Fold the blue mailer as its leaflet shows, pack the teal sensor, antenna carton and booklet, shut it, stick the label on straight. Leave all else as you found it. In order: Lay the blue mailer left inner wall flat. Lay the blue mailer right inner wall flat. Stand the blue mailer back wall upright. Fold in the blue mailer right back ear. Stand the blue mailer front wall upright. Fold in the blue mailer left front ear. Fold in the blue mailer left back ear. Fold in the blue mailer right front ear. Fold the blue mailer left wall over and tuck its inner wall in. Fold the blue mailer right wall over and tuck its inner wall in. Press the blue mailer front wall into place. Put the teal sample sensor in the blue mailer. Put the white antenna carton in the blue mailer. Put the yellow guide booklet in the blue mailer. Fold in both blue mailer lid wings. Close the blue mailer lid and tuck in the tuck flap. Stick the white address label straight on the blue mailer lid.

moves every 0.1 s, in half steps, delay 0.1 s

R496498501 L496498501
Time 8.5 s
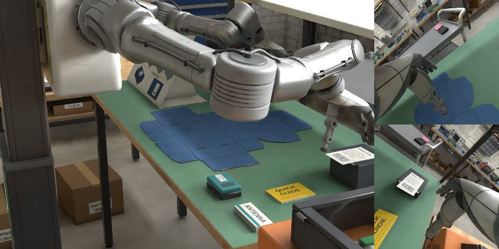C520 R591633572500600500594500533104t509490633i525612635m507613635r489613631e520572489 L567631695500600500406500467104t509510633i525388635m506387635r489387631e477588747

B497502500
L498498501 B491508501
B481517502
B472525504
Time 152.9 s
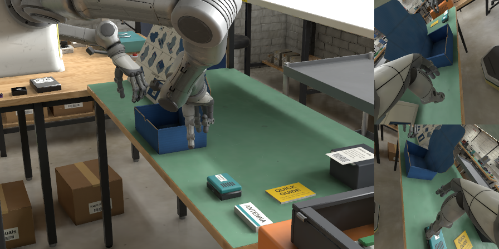C520 R504642611500600500533500594104t509491633i526611635m507612635r489543571e506545513 L448655738500600500422500563049t513482634i525417635m507417635r489416631e348588756

R554500445492554490500t500501500i500499500m500498500r501500500
R549500449489556489500t500502500i500498500m500496500e495506493
R541504457489558489500m500497499r500500501e505514509
R536504465489558487500t500502500i500500499m500496500e513518519
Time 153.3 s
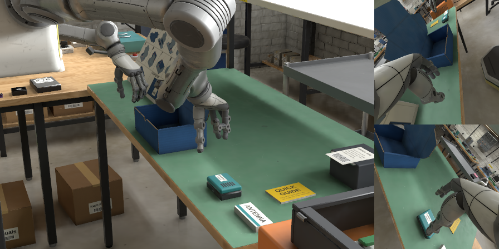C520 R514643601504600494562502579096t510495634i525606637m507609636r490543571e504546509 L448655738500600500422500563049t513482634i525417635m507417635r489416631e347588756

R527506475489558487500t500502499i500499498m500495500
R517510483489556489500t500502499i500497498m500495500
R507538491491542493500t500502500i500509498m500495500
R502562495493526494500t501504500e519560544
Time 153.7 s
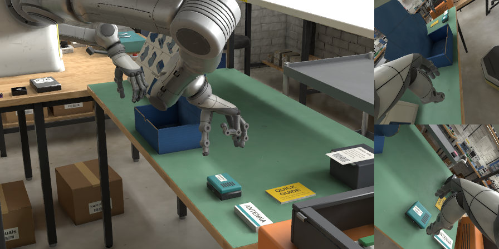C520 R521645595507598484590501544087t510498634i525601636m507602635r489543571e508554516 L448655738500600500422500563049t513482634i525417635m507417635r489416631e348588756

R499554498496512495500t500511501i500496500m500495500r500500499
Rt500499500i500498500m500499500r500501500
Rt500500499i500497500r500501500
R496498500500500500500t500498499i500500499r500500501 L497498499
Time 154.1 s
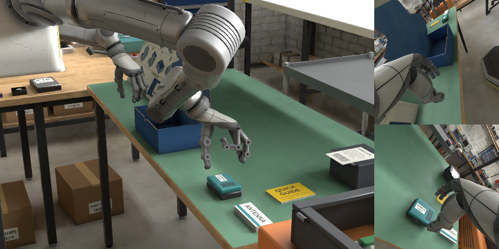C520 R521653595508598481593500536080t511505635i525603636m507598635r489543571e509560520 L448655738500600500422500563049t513482634i525417635m507417635r489416631e348588756

R497500499
R499504498i500497499
R499532498i500496500
R497566499
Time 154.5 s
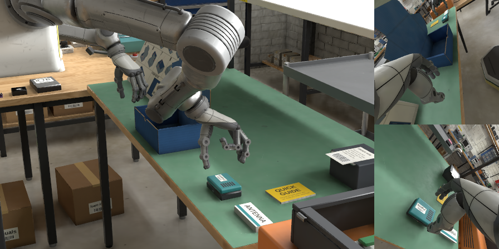C520 R521654595508598481593500536082t511503634i525603635m507600635r489543572e509562520 L448655739500600500422500563049t513482634i525417635m507417635r489416631e348588756

R497572499500502500500e499548520
R497558499e500536517
R497540499e498528511
R497528497t500503500m500499500e498520505
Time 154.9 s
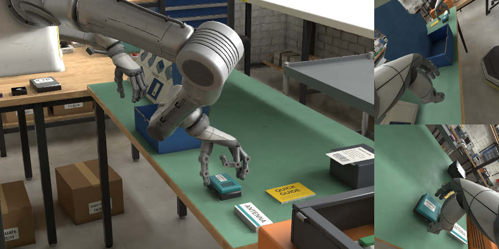C520 R521666595507598480594500535081t511503634i525600636m507600635r489543572e509569523 L448655739500600500422500563049t513482634i525417635m507417635r489416631e348588756

R497512499t501506500i500496500m500495500
R499504498t501509501i500493500m500492500
Rt502510501i501490500m500489500
Rt502511500i501489500m500489500
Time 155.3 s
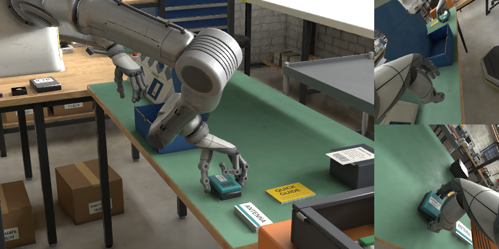C520 R520670595507598480593500535071t512508634i525596636m507595635r489543572e508571524 L448655739500600500422500563049t513482634i525417635m507417635r489416631e347588756

Rt502509500i500489500m500489500
Rt500498500i500489500m500501500
Rt500504499i499498499m500498499r500500499
Rt501520497i499494499m500492498r500500497
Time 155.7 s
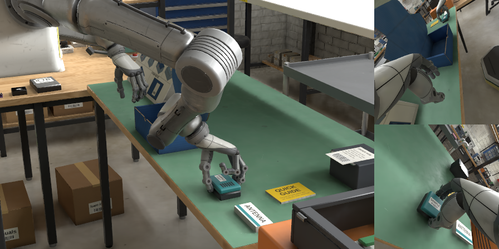C520 R521670595507598480593500535057t512513634i526586636m507587636r489543572e508571524 L448655739500600500422500563049t513482634i525417635m507417635r489416631e348588756

Rt503536492i498489498m500485496
Rt503536492i499484498m500483496r500500497
Rt503536491i498481497m499480495r500500497
Rt503536491r500500497
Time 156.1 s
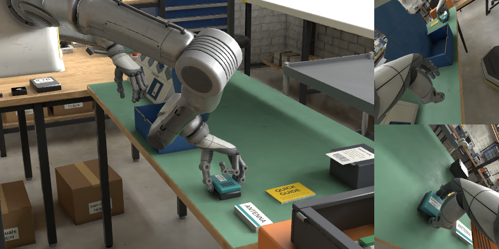C520 R521670595507598480593500535054t513516634i526587635m507587635r489543569e508571524 L448655739500600500422500563049t513482634i525417635m507417635r489416631e348588756

Rt503536491i498481497r500500497
Rt503537490m500481495r500501497
R499494498t503537490r500501497
R499468498t503537490r500501497
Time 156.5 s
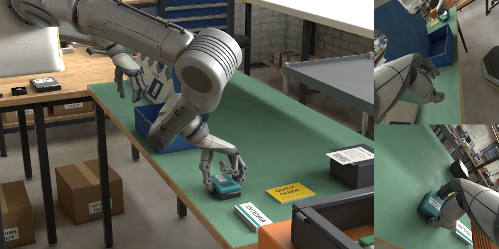C520 R521670595507598480593500535054t513516634i525586635m506586635r489544565e508571524 L448655739500600500422500563049t513482634i525417635m507417635r489416631e347588756

R499438498500498500500t503537490r500501497
R496430500500492500500t503537491e505450485
R494438502500484500500t503536491r500501498e503450486
R485448516500470500500t503537490r500501499e503458490
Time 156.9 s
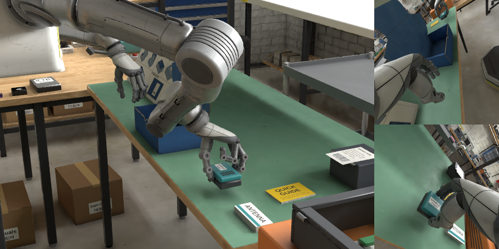C520 R520659595508598481592500539054t513516634i526586635m507586635r489545561e509562520 L448655739500600500422500563049t513482634i525417635m507417635r489416631e347588756

R473456531500454500500t503537490e504462492
R458460552500444500500t503537490r500501500e509472507
R447462569501440502500t503537490e516476526
R436466586501440502500t503537490e526484546
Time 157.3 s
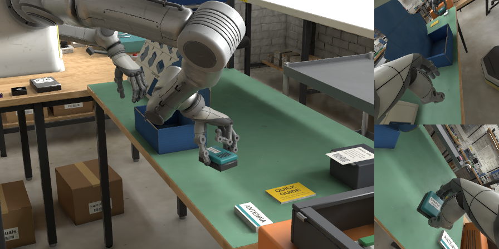C520 R516651602514598484578500563054t513516634i526586635m507586635r489546560e509557520 L448655738500600500422500563049t513482634i525417635m507417635r489416631e348588756

R430468599501440502500t503537490e533488565
R425472609500440500500t503537490e537496587
R425476613500440500500t503537490e538492597
R429482614501442502500t503537490e534488609
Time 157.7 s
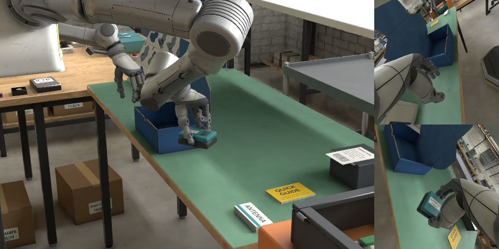C520 R500645625520598491540500592054t513516634i526586635m507586635r489547560e517555538 L448655739500600500422500563049t513482634i525417635m507417635r489416631e348588756

R436486616501442502500t503537490e528484615
R449490615503446501500t503537490e522478616
R464494614503450501500t503537490
R480500618501454502500t503537490
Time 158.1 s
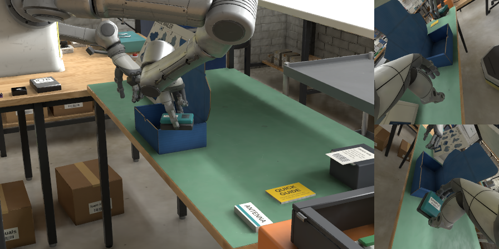C520 R488643649522598499501500600054t513516634i526586635m507586635r489547560e522551562 L448655739500600500422500563049t513482634i525417635m507417635r489416631e347588756

R495502624501456502500t503537490e499474616
R507506628503458501500t503537490e491472619
R514506623503464501500t503537490
R509504582503476501500t503537490
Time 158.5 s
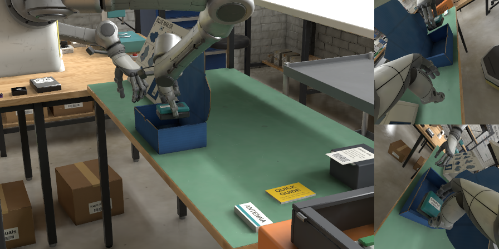C520 R488644675520598506470501595054t513516634i526586635m507586635r489547560e520545587 L448655739500600500422500563049t513482634i525417635m507417635r489416631e347588756

R504498535t503537490
Rt503537490
Rt503537490i499482497
Rt503537490
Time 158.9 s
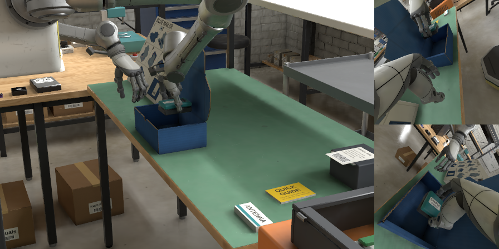C520 R488645683519598507463500593054t513516634i526586635m507586635r489547560e519544591 L448655739500600500422500563049t513482634i525417635m507417635r489416631e347588756

Rt503537490
Rt503537490
R500498500t503537490
R501498497t503537490
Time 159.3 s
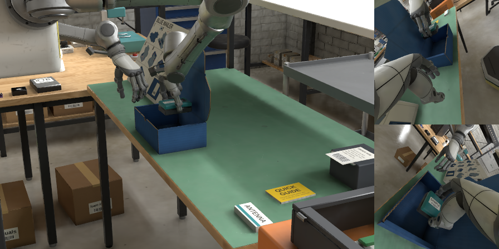C520 R489645683519598508463500593054t513516634i527586635m507586635r489547560e519545590 L448655739500600500422500563049t513482634i525417635m507417635r489416631e347588756

Rt503537490
Rt503537490
Rt503537490
R499504498t503537490
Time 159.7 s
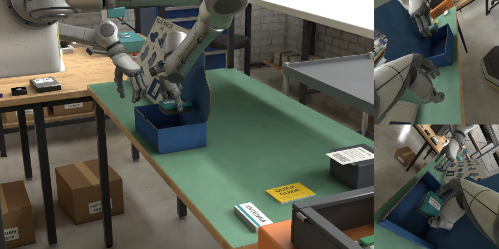C520 R489645683519598508463500593054t513516634i527586635m507586635r489547560e519545590 L448655739500600500422500563049t513482634i525417635m507417635r489416631e347588756

R497518499t503537490
R497540497t503537490
R499564496t503537490
R499580496t503537490
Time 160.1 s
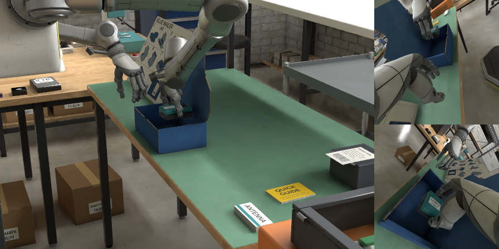C520 R489651683519598508463500593054t513516634i527586635m507586635r489547560e519549590 L448655739500600500422500563049t513482634i525417635m507417635r489416631e347588756

R499582496t503537490
R499568496t503537490
R497544499t503537490
R499524498t503537490
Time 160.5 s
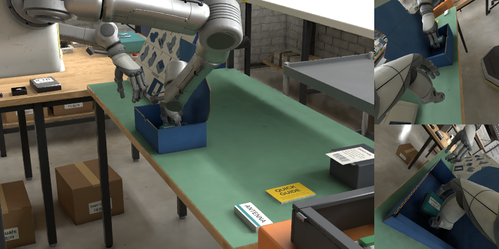C520 R489667682519598508463500593054t513516634i527586635m507586635r489547560e517565590 L448655739500600500422500563049t513482634i525417635m507417635r489416631e347588756

R499512498t503537490
R499506498t501521497i499490499m499489498
R497502499t500502500i500499500m500499500
Rt500499500i500501500m500501500
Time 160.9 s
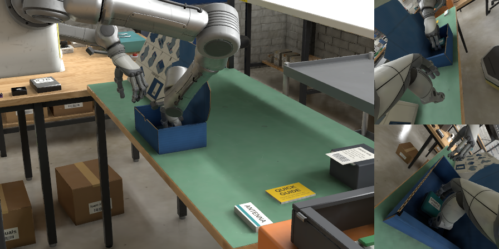C520 R489670683519598508463500593055t513515634i527586636m507586635r489547560e516570589 L448655739500600500422500563049t513482634i525417635m507417635r489416631e347588756

hold
Rt500501500i500501500m500501500
Rt500500499i500501500m500501500
Rt500497500i500505500m500504500
Rt499492500i500508500m500508500r500498505
Rt499491500i499508500m500509500
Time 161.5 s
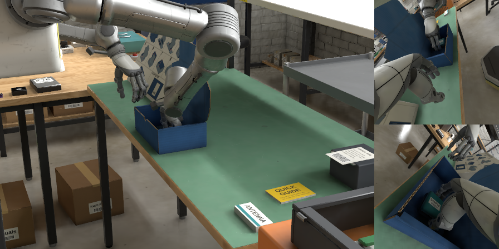C520 R489670683519598508463500593062t512512634i527590636m507590635r489547560e516570589 L448655739500600500422500563049t513482634i525417635m507417635r489416631e347588756

Rt499495500i499504500m500505500r500499506
Rt500499500m500501500r500499506
Rt500502500i500499500m499498500r500499505
Rr500499504
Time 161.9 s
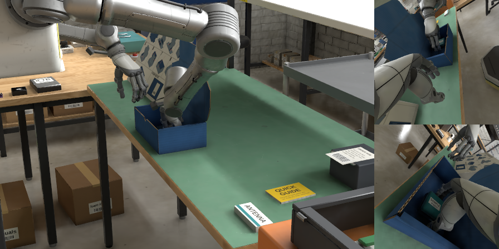C520 R489670683519598508463500593074t511506634i526596636m507596635r489544569e516570589 L448655739500600500422500563049t513482634i525417635m507417635r489416631e347588756

hold
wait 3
R499496496
hold
R499496496
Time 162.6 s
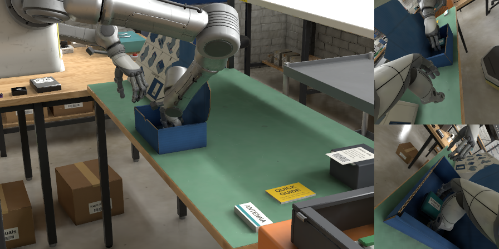C520 R489669682519598508463500593072t511507634i526595636m506595635r489544571e516569589 L448655739500600500422500563049t513482634i525417635m507417635r489416631e347588756

hold
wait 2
R499468498
R499432498e514432508
R501398497e517398511
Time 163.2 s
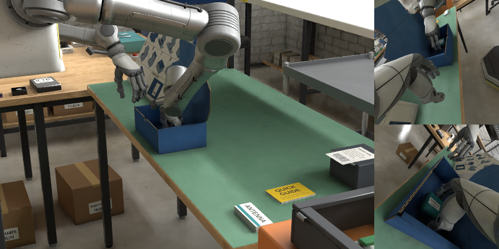C520 R489665683519598508463500593072t511507634i526595636m506595635r489544571e517563589 L448655739500600500422500563049t513482634i525417635m507417635r489416631e347588756

R499386492500502500500
R494406472498514501500
R490440446498528501500
R490466399500536500500
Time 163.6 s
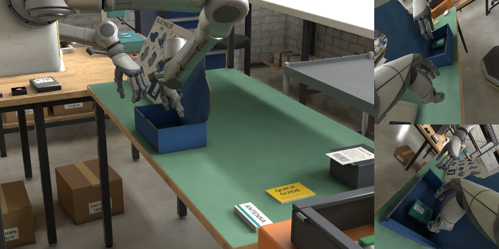C520 R488646679520598506469500595072t511507634i526595636m506595635r489544571e521547585 L448655739500600500422500563049t513482634i525417635m507417635r489416631e347588756

R492478358500540500500e512512378
R503488343500542500500e504518362
R518494348500542500500e493514362
R538500356498542501500e481512358
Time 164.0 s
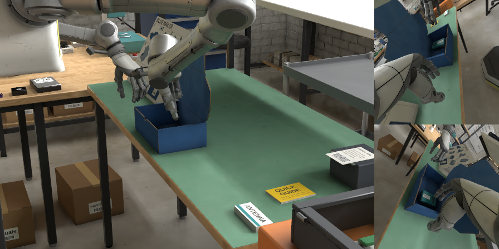C520 R488641652521598502497499600072t511507634i526595636m506595635r489544571e522551557 L448655738500600500422500563049t513482634i525417635m507417635r489416631e347588756

R552502359498544501500t500501500i500499500m500499500e471496355
R564506352498544501500t500505500i500498500m500498500e457486352
R572506345497544499500t500501500i500499500m500499500e443476348
R577508341497546499500t500503500i500499500m500498500e431472357
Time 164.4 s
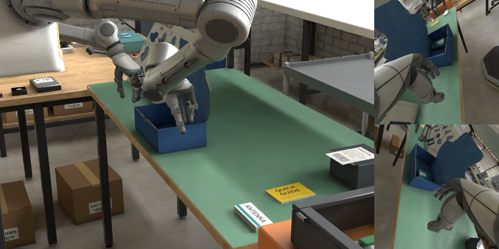C520 R500641622520598495528499596069t512509634i526594636m506594635r489544571e513549526 L448655739500600500422500563049t513482634i525417635m507417635r489416631e347588756

R580506342498546501500t500499500m501500500e424464371
R581508346498544501500e421464391
R581510352497546499500i500499500m500499500e428466410
R576508367499546498500e440472437
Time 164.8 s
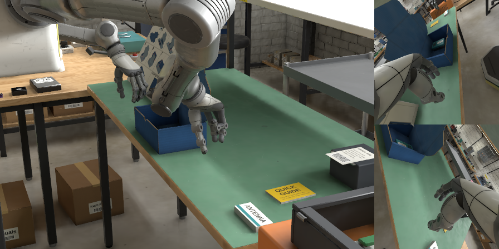C520 R515643594517598490553500585068t512509634i526593636m507593635r489544571e501543506 L448655738500600500422500563049t513482634i525417635m507417635r489416631e347588756

R570510378500544500500t500501500e453474455
R561514394500544500500
R552514410497544499500i500499500
R539516434497544499500
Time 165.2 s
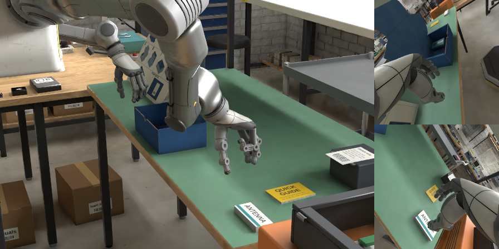C520 R530645569513598485577500563067t512509634i526593636m507592635r489544571e490538495 L448655738500600500422500563049t513482634i525417635m507417635r489416631e348588756

R525522459499540498500
R512546481499526498500
R502564495497512499500
R498550501
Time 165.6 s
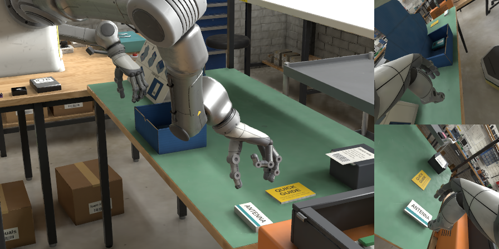C520 R536651558508598482591500540066t512510634i526592636m507592635r489544571e490541494 L448655738500600500422500563049t513482634i525417635m507417635r489416631e348588756

hold
R498500501
hold
hold
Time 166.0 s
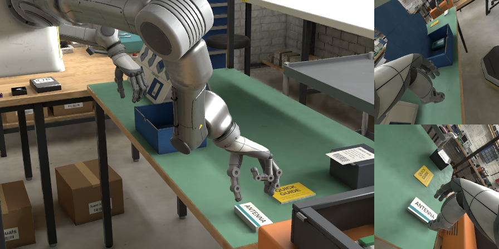C520 R536657558508598480592500539066t512510634i526592636m507592635r489544571e492546496 L448655738500600500422500563049t513482634i525417635m507417635r489416631e348588756

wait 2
R498498501
hold
R498498501
Re507498506
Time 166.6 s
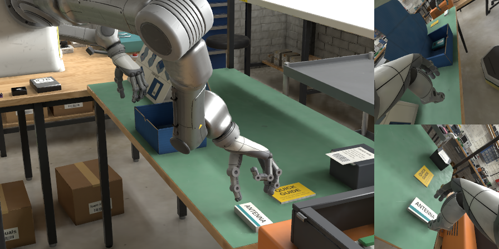C520 R536657559508598480592500539066t512510634i526592636m507592635r489544571e493546496 L448655738500600500422500563049t513482634i525417635m507417635r489416631e348588756

hold
R499518498502502499500
R499552496500506500500
R498566494500506500500
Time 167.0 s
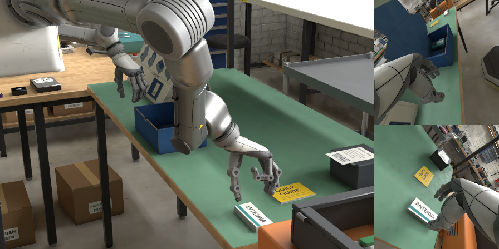C520 R536658559508598481592500539066t512510634i526592636m507592635r489544571e493547497 L448655738500600500422500563049t513482634i525417635m507417635r489416631e348588756

R499556496e513542519
R497536499
R498522501
R497512499t501503500i500497500m500496500
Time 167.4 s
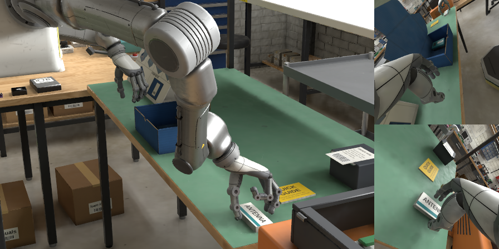C520 R536671558508598481593500536066t512510634i526592636m507592635r489544571e496556501 L448655738500600500422500563049t513482634i525417635m507417635r489416631e348588756

R497504499t501507500i500493500m500493500
Rt502510500i500490500m500490500
Rt502511500i500488500m500489500
Rt502510500i500488500m500489500
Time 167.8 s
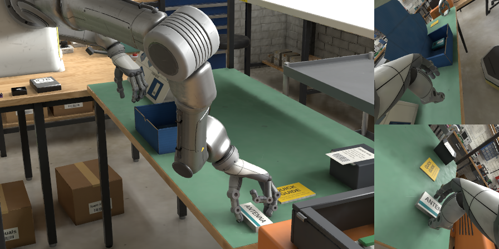C520 R536671558509598481593499536056t513515634i526590636m507586636r489544571e496557501 L448655739500600500422500563049t513482634i525417635m507417635r489416631e348588756

Rt502509500i500488500m500489500
Rt499497500i500487500m500500499
Rt500504499i500498499m500496498
Rt501519496i499494498m500490496r500500498
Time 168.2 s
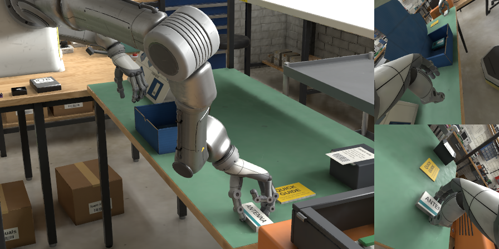C520 R536671558509598481593499536042t514521634i526579636m507578636r489544571e496557501 L448655739500600500422500563049t513482634i525417635m507417635r489416631e348588756

Rt503534491i499489497m500484495r500500497
Rt503536489i499485497m499482494r500500497
Rt503534488i499484496m499480493r500500497
Rt503534489i498483496m499479493r500500497
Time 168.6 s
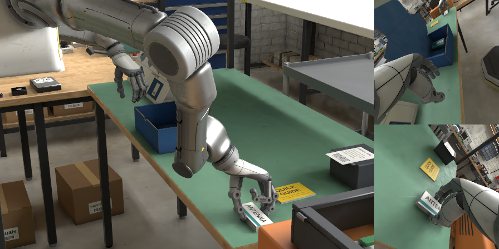C520 R536671558509598481593499536038t514524634i526579635m506579635r489544568e496557501 L448655738500600500422500563049t513482634i525417635m507417635r489416631e348588756

Rt503533489r500500497
Rt503533489r500501497
R497486497t503533489r500501497
R497454497t503534488r500501497
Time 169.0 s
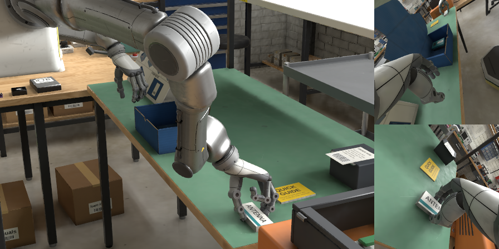C520 R536671558508598481593500536038t514524634i525579635m507578635r489545564e495556500 L448655739500600500422500563049t513482634i525417635m507417635r489416631e348588756

R499432498500498500500t502531490i499486497m500481494r500501497
R496432501500492500500t501524493i500489498m500485495e491450486
R490446512500482500500t501524493r500501498
R481458529500468500500t501524493r500501499
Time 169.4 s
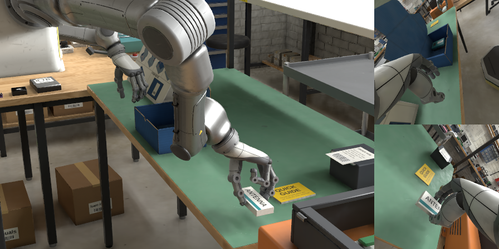C520 R536659559509598481592499540039t514523634i526578635m507578636r489546561e493549497 L448655738500600500422500563049t513482634i525417635m507417635r489416631e348588756

R468466551501460502500t501524493
R456470570501456502500t502526493m499484495
R443470592500456500500t501525493i498490498m499485495e526494522
R433472611500454500500t501525493e538500539
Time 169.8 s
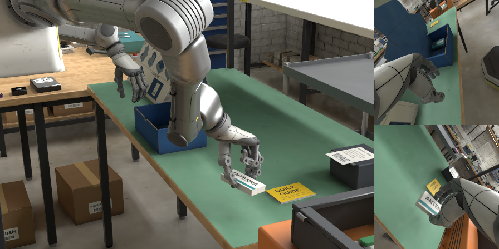C520 R528652570513598484577500564039t514523634i526578635m507578635r489546560e493544497 L448655738500600500422500563049t513482634i525417635m507417635r489416631e348588756

R425474626500454500500t501525493e550512554
R422478634501454502500t501525494e560524574
R419478643501456502500t501525494e569526594
R417482649501454502500t501525494e573528614
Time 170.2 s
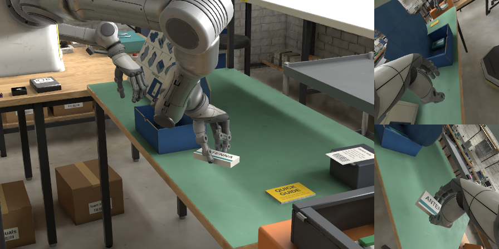C520 R511647601518598490549500587039t514523634i525578635m507578635r489546560e506548513 L448655738500600500422500563049t513482634i525417635m507417635r489416631e348588756

R418482650500454500500t501525493e571524633
R421486649502456499500t502527493i499489498m499484495e564520647
R427488647503456501500t502530491i499487497m499482494e550514652
R436492642501456502500t503533490i499485497m499481494e537506651
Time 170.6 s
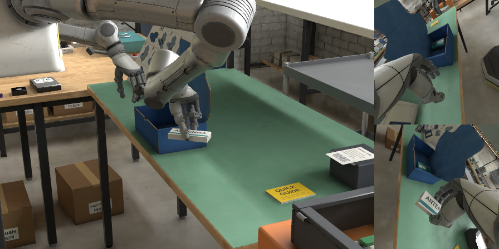C520 R495645632521598496519500598039t514523634i525578635m507578635r489546560e519552542 L448655739500600500422500563049t513482634i525417635m507417635r489416631e348588756

R445492634500460500500t503535488m499480493e524498645
R453496626503466501500t503535488e513494636
R465498622503470501500t503535488
R473498623503472501500t503534488i498485496m500480493
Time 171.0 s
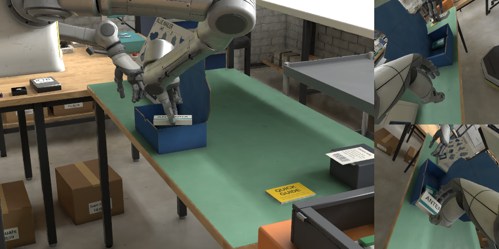C520 R486644656521598500495501600038t514524634i526578635m506578636r489546560e522551565 L448655739500600500422500563049t513482634i525417635m507417635r489416631e348588756

R481500627503472501500t502534488e487488618
R489502630503474501500t502534489e478484619
R496502632502474499500t502534489
R500504632502474499500t502534489
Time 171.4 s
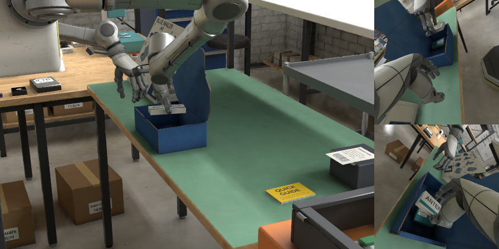C520 R482645683520598504476501597038t514523634i525578635m507578636r489546560e519548591 L448655739500600500422500563049t513482634i525417635m507417635r489416631e348588756

R501504606503478501500t502535489
R503500561t502535489
R503498520504496500500t502535489
Rt502535488
